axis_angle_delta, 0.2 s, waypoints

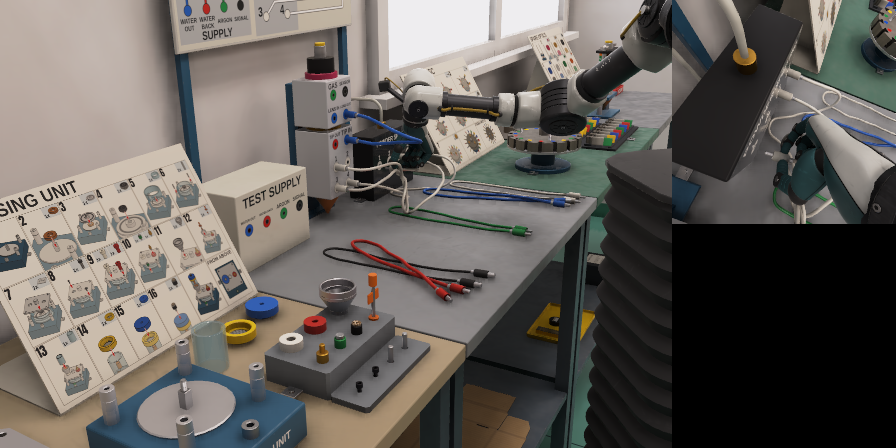R 432 -635 76, 49 11 -86, -59 -69 -42, 3, tips 17 33 107, 19 56 110, 7 46 63, -10 44 56, -22 42 51. Base. Camera 698 1011 548, -6 -94 -34, -100 8 -4

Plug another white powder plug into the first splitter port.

position: 1.1 -0.8 0.0; rotation: -0.29 0.59 -0.75 0.3; gripper: 0.0; thumb: 0.2 1.5 -0.8; index: 0.2 -1.6 -1.1; middle: 0.0 0.0 0.0; ring: 0.0 0.0 -0.1; little: 0.0 0.0 0.0
base: 0.0 0.0 0.0
